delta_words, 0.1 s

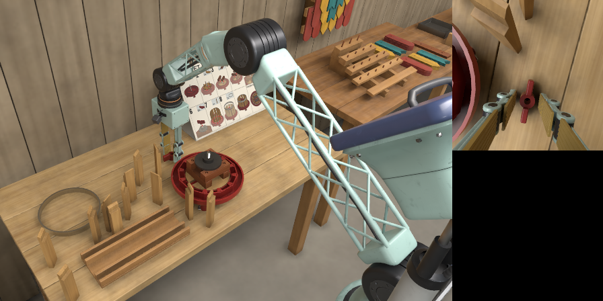R -151 1065 1236, 0 100 0, -72 0 69, 48. Base. Camera 1096, 4 64 76, 100 -6 0

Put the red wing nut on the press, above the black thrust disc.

R down 1 tipaway 0 close 40
